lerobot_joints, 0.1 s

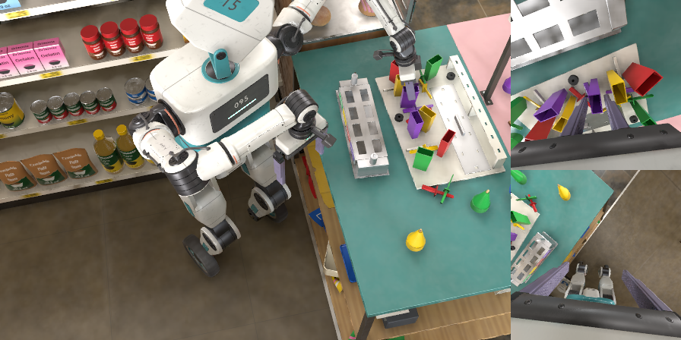R joints 122 10 -89 90 -59 97 -98, 373 14 367, 0 0 -100, 0 -100 0, 128. L joints 40 113 -71 112 82 -48 56, 292 598 94, 18 18 -97, -73 69 -1, 40. Torso joints 374. Base. Camera 964 -540 1728, -42 29 -86, 64 76 -6
{"right_j1.pos": 121.7, "right_j2.pos": 10.3, "right_j3.pos": -88.8, "right_j4.pos": 89.7, "right_j5.pos": -58.7, "right_j6.pos": 96.5, "right_j7.pos": -98.4, "right_grip.pos": 100, "left_j1.pos": 40.3, "left_j2.pos": 112.7, "left_j3.pos": -70.9, "left_j4.pos": 112.4, "left_j5.pos": 82.2, "left_j6.pos": -48.3, "left_j7.pos": 56.3, "left_grip.pos": 31, "t1.pos": 374.2, "forward.pos": 0.0, "left.pos": 0.0, "turn_left.pos": 0.0}

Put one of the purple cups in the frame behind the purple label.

{"right_j1.pos": 121.7, "right_j2.pos": 10.3, "right_j3.pos": -88.8, "right_j4.pos": 89.7, "right_j5.pos": -58.7, "right_j6.pos": 96.6, "right_j7.pos": -98.4, "right_grip.pos": 100, "left_j1.pos": 40.3, "left_j2.pos": 112.7, "left_j3.pos": -70.9, "left_j4.pos": 112.3, "left_j5.pos": 82.3, "left_j6.pos": -48.3, "left_j7.pos": 56.3, "left_grip.pos": 16, "t1.pos": 374.2, "forward.pos": 0.0, "left.pos": 0.0, "turn_left.pos": 0.0}
